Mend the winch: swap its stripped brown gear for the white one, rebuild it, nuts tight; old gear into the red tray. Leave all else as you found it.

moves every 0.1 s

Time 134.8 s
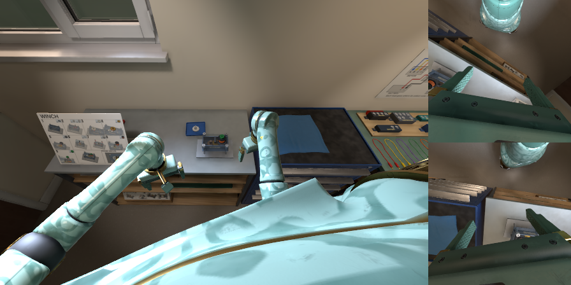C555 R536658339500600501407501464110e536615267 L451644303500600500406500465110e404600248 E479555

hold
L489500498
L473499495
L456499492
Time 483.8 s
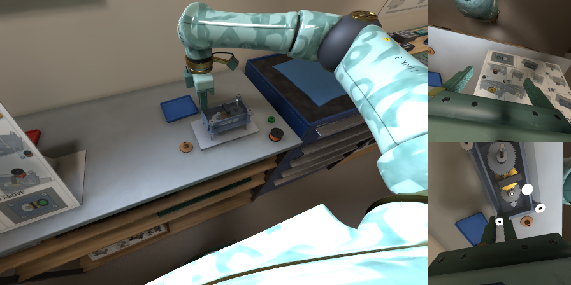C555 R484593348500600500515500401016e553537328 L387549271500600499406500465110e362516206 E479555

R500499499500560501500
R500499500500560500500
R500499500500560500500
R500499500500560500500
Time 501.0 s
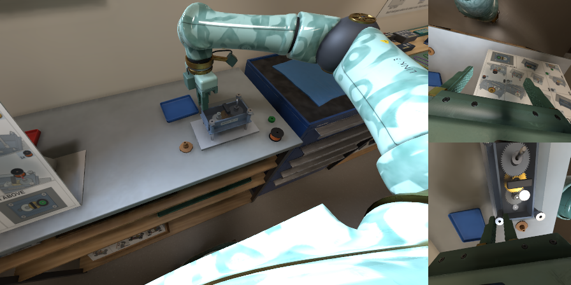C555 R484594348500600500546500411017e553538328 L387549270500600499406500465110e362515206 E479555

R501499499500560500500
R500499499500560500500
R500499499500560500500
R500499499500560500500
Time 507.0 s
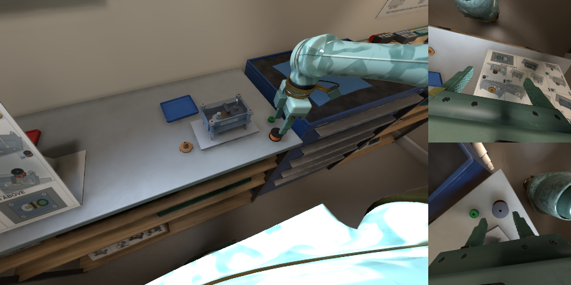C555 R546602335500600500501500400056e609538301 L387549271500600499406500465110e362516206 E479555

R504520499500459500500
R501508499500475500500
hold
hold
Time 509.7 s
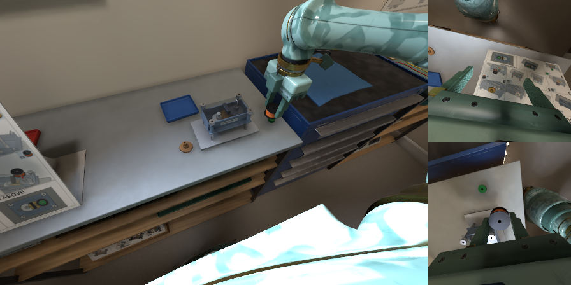C555 R535586339500600501538501407043e603533307 L387549270500600499406500465110e362515206 E479555

R449464518e455474531
R446475520
R453488517
R467503512501501501500
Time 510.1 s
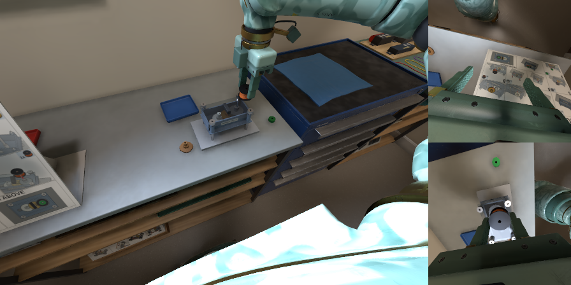C555 R514578346501600500538500407043e583524319 L387549270500600499406500465110e363515206 E479555

R482509506
R494506502
hold
hold
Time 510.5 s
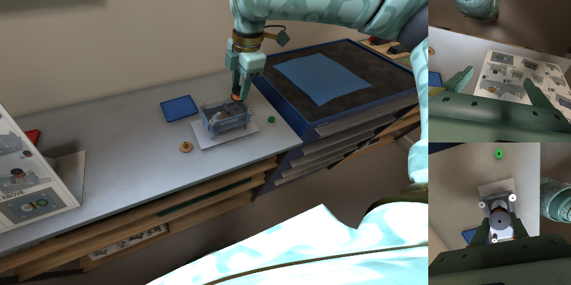C555 R511580347500600501537501407043e579525321 L387549270500600499406500465110e362515206 E479555

R500502500
R500504501499500500500
R501505500
R501505500
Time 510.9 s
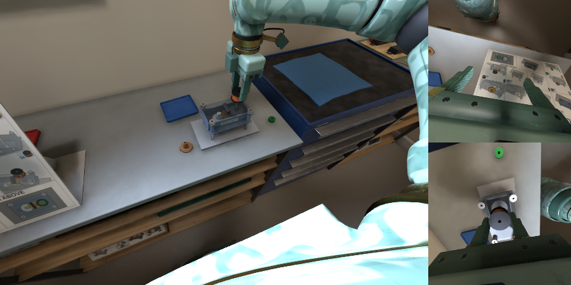C555 R511581347500600500537500407043e579526321 L387549270500600499406500465110e362515206 E479555

R500504499
R500501499
hold
hold
R500508500
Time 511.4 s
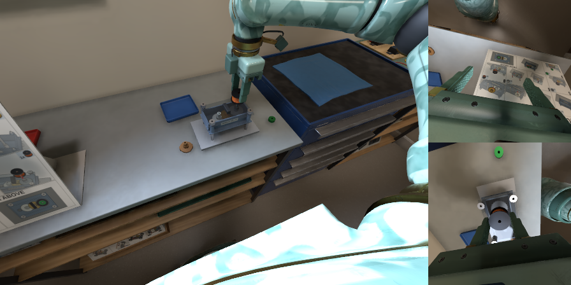C555 R511583347500600500537500407043e579527321 L387549270500600499406500465110e362515206 E479555

R500516500
R501518500
R501514500
R500508499
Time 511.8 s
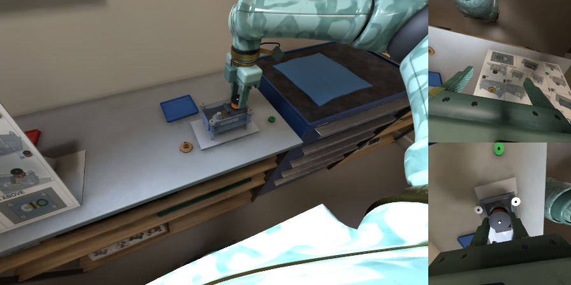C555 R511589347500600500537500407043e579531322 L387549270500600499406500465110e362515206 E479555

hold
hold
R500500500500500500513
hold
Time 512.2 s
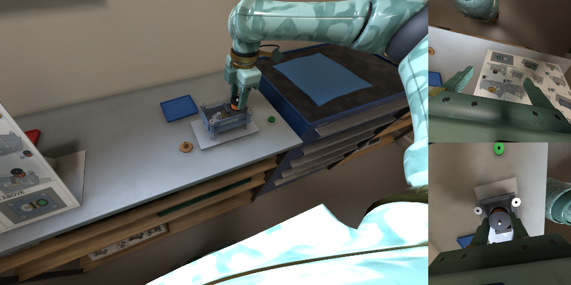C555 R511590347500600500537500407045e579531322 L387549270500600499406500465110e362515206 E479555

hold
hold
R501497499
R501487499
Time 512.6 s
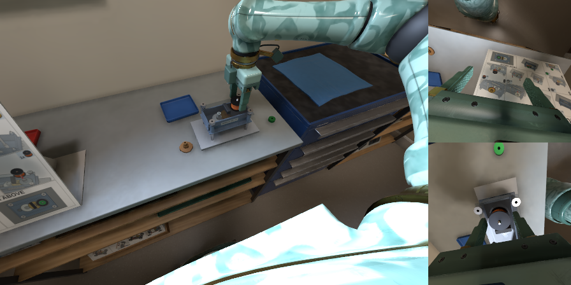C555 R511589347500600500537500407056e579531322 L387549270500600499406500465110e362515206 E479555

R504477500
R521476503
R541484506
R554501508
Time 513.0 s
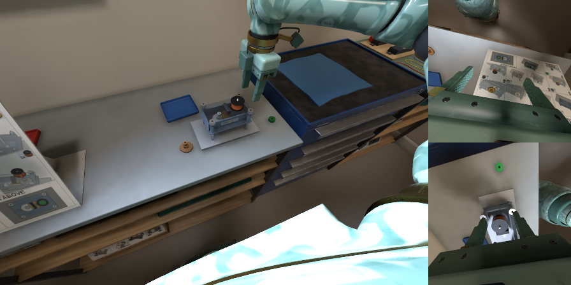C555 R523581349500600500537500407056e586528318 L387549270500600499406500465110e362515206 E479555

R556518509
R551534508500499500500
R544542506
R532547504
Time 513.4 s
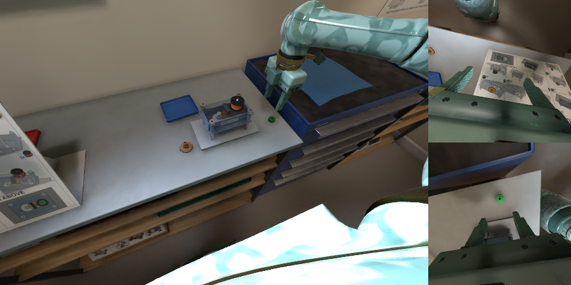C555 R543596353499600500538500407056e600536310 L387549270500600499406500465110e362515206 E479555

R521548503
R511537502e502509498
R504523501
R500509500
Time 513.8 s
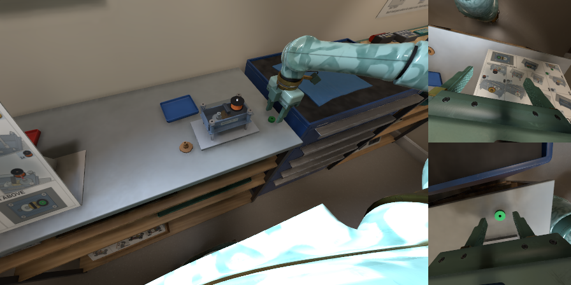C555 R547611353500600500538500408056e602541308 L387549270500600499406500465110e362515206 E479555

hold
hold
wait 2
R499504499500500500478
R499509499
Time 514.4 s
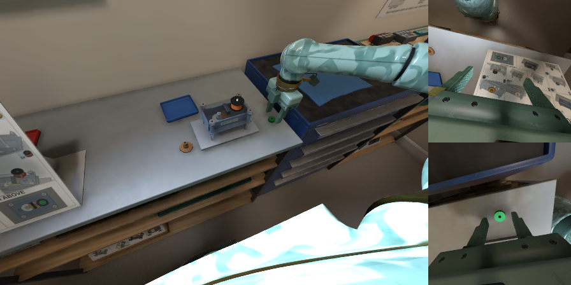C555 R547612353500600500538500407036e602541308 L387549270500600499406500465110e362515206 E479555

R500513499
R500513500
R500508500
hold
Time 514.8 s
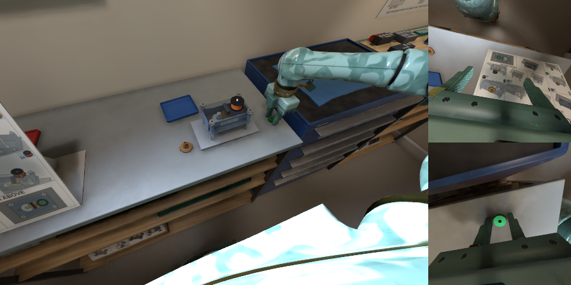C555 R547616353500600500538500407034e601543309 L387549270500600499406500465110e362515206 E479555

R500500499
hold
R500500500500500500483
hold
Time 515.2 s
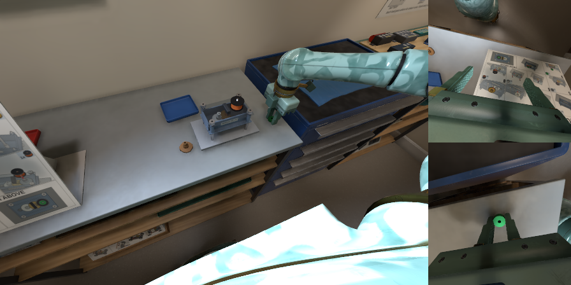C555 R547617353500600500538500407023e601543309 L387549270500600499406500465110e362515206 E479555

hold
R500499499
R500498499500500500492
R500496499
R500492500500496500500
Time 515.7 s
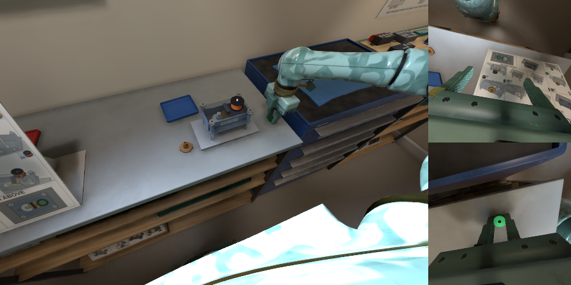C555 R547615353500600500539500408023e601543309 L387549270500600499406500465110e362515206 E479555

R500482500500480500500
R498471499500462500500
R493462498500451500500
R488458498500446499500
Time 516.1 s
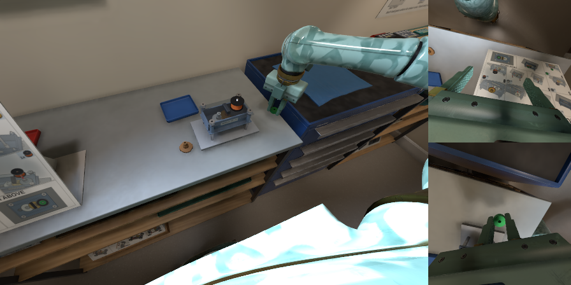C555 R545602353500600500583500444023e602541308 L387549270500600499406500465110e362515206 E479555

R482459497500444499500
R476462496500442500500e488488510
R470467495500441500500
R465472494500441500500
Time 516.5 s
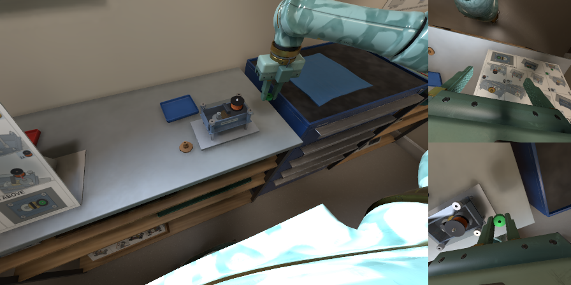C555 R536588351500600501599500516023e597536312 L387549270500600499406500465110e362515206 E479555

R461479493500441500500
R459485493500441500500
R460492493500443500500
R464498493500445500500
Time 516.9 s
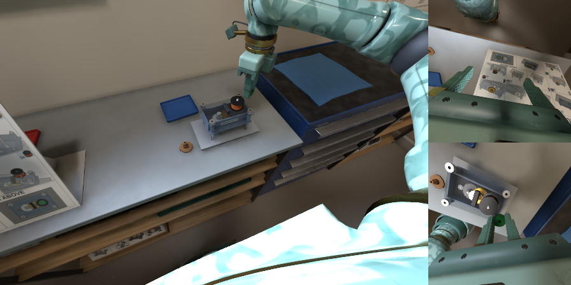C555 R517581348500600500542499591023e584536320 L387549270500600499406500465110e362515206 E479555

R474503495500448500500
R484506497500454500500
R493504499500472500500
hold
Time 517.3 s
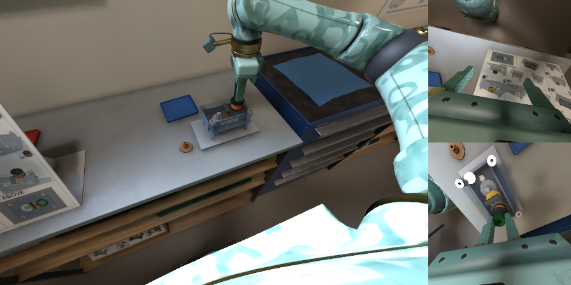C555 R511583347501600500490500599023e577541323 L387549270500600499406500465110e362515206 E479555

hold
R501500499500500501500
hold
R500500500500500500500
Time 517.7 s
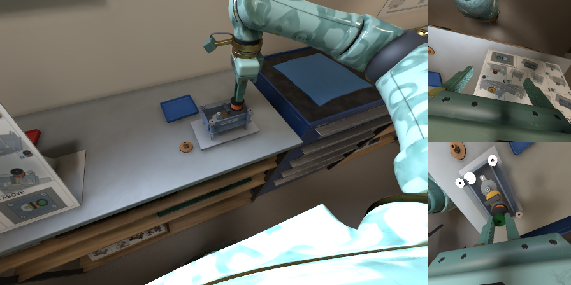C555 R511583347500600500489500599023e578542323 L387549270500600499406500465110e362515206 E479555

R500499500
hold
R500500500
R500502500
R500505500
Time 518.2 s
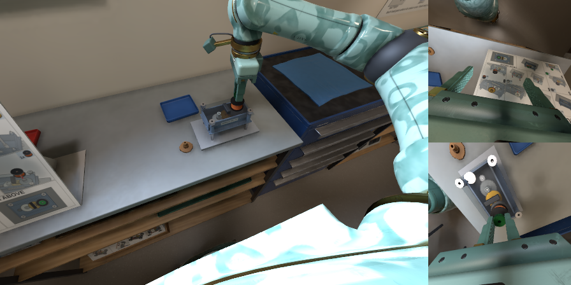C555 R511584348500600500490500599023e578542323 L387549270500600499406500465110e362515206 E479555

R500505499
R500503499
hold
hold
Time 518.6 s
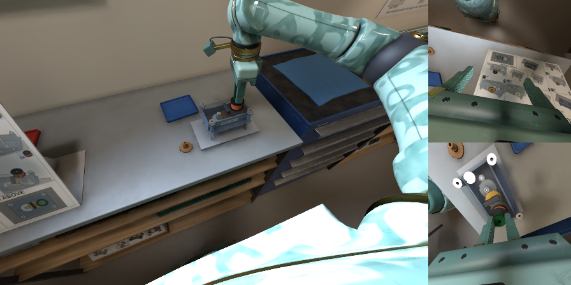C555 R511585348500600500490500599023e578543323 L387549270500600499406500465110e362515206 E479555

hold
R500499499500524500500
R500499500500549500500
R499499500500559500500
